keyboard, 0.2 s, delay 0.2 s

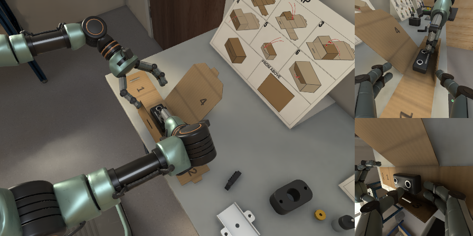R -37 666 378, -30 74 60, 34 67 -66, 40, tips 0 -29 145, 12 28 147, -12 28 147. L -89 648 489, 67 50 -55, -65 3 -76, 90, tips 0 54 145, 12 -53 147, -12 -52 147. Base. Camera 1500, -1 85 52, 100 1 0

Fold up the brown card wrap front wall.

R> z14 L> a12 r2 w4 k1 e1 j3 x11 thumb 0 1 1 index 0 13 0 middle 0 12 0
